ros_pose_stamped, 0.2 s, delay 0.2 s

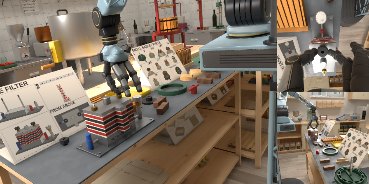R 509 275 196, 0 0 -100, -97 24 0, 30, tips 0 -29 175, 30 95 177, 0 25 177, -30 95 176. Base. Camera -110 1036 472, 54 -79 -30, -84 -52 -13
pose: {position: {x: 0.5088, y: 0.2753, z: 0.1957}, orientation: {x: -0.617, y: 0.787, z: 0.000, w: 0.001}}
gripper: {position: 0.0299}
thumb: {thumb_x: 0.0000, thumb_y: -0.0286, thumb_z: 0.1754}
index: {index_x: 0.0303, index_y: 0.0950, index_z: 0.1765}
middle: {middle_x: 0.0000, middle_y: 0.0246, middle_z: 0.1774}
ring: {ring_x: -0.0303, ring_y: 0.0949, ring_z: 0.1765}
base: {forward: 0.0000, left: 0.0000, turn_left: 0.000}

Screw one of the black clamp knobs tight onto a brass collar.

pose: {position: {x: 0.5086, y: 0.2767, z: 0.1941}, orientation: {x: -0.677, y: 0.736, z: 0.002, w: 0.001}}
gripper: {position: 0.0335}
thumb: {thumb_x: 0.0000, thumb_y: -0.0304, thumb_z: 0.1754}
index: {index_x: 0.0303, index_y: 0.0949, index_z: 0.1766}
middle: {middle_x: 0.0000, middle_y: 0.0264, middle_z: 0.1775}
ring: {ring_x: -0.0303, ring_y: 0.0946, ring_z: 0.1766}
